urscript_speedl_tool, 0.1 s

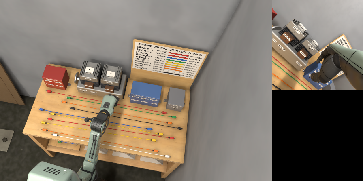R -52 1528 655, 32 88 35, 11 -40 91, 26, tips 20 22 149, 20 82 150, 8 52 90, -14 48 79. Base. Camera 1746, 5 90 44, 100 -6 0

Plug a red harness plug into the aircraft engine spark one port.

speedl(in_tool([-0.211, -0.062, 0.161, -0.12, -0.28, -0.21]), a=5)
rq_move(221)
set_thumb([-0.001, 0.031, 0.000])
set_index([-0.004, -0.013, 0.001])
set_middle([0.000, 0.000, 0.000])
set_ring([0.000, 0.000, 0.000])
set_base([0.000, 0.000, 0.00])
